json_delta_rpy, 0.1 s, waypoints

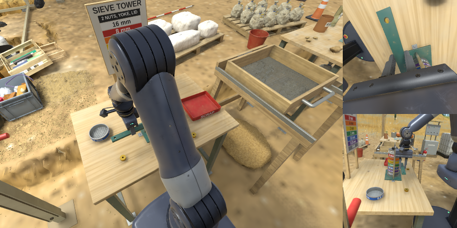R 485 21 147, -2 -1 -100, 100 -4 -1, 25. Base. Camera 7 112 779, 55 -35 -76, -54 -84 0

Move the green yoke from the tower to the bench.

{"arm": {"position": {"x": 18.7, "y": 30.5, "z": -40.6}, "rotation": {"roll": 0.2, "pitch": -0.4, "yaw": 0.3}, "grip": 0.00}, "base": {"forward": 0.5, "left": 0.1, "turn_left": 0.0}}
